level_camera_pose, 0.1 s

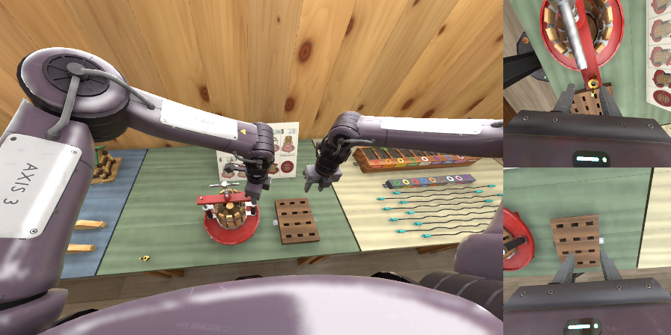R 237 556 334, 0 100 0, 100 0 8, 44. L 16 547 300, 0 100 0, 28 0 96, 43. Base. Camera 778, 0 79 62, 100 0 0
R559639333500600500600500508044 L504637325500600500528500596043 B500500500

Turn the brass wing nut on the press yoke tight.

L506636319500600500517500598043
